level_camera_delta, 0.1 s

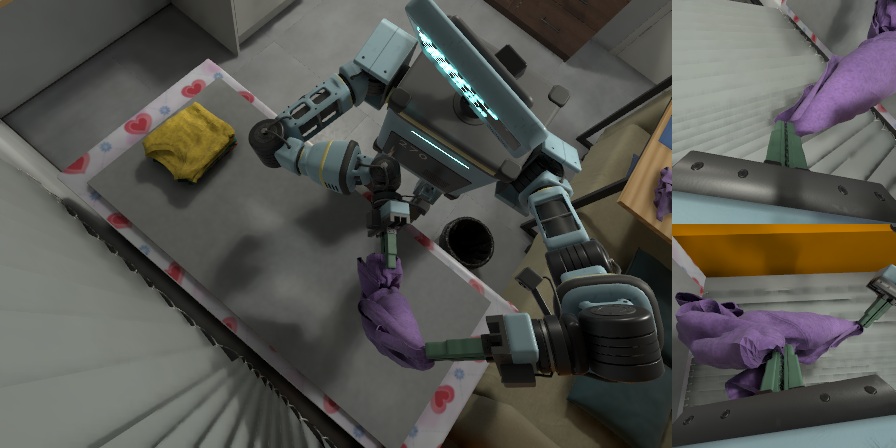R 226 724 139, -2 -5 -100, 19 -98 5, 3. L 215 495 -24, -83 55 -7, 54 78 -30, 2. Base. Camera 1086, 15 95 29, 99 -16 0

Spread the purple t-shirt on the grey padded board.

R497493503511505488502 L496517490506494500498 B500500500
